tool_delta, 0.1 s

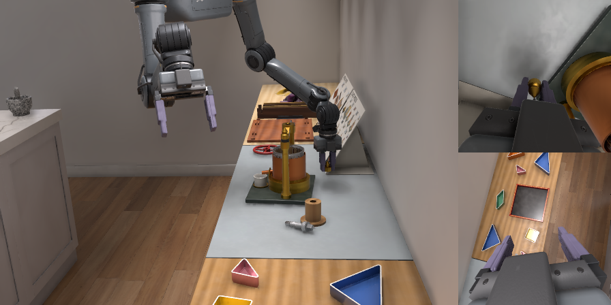R -101 282 1072, 13 84 -53, -97 0 -24, 94. L 337 679 1877, 0 100 1, -99 0 -14, 27. Base. Camera 758, -2 30 95, 100 5 0

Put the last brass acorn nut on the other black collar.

R500500500 L500500500500500500473 B500500525
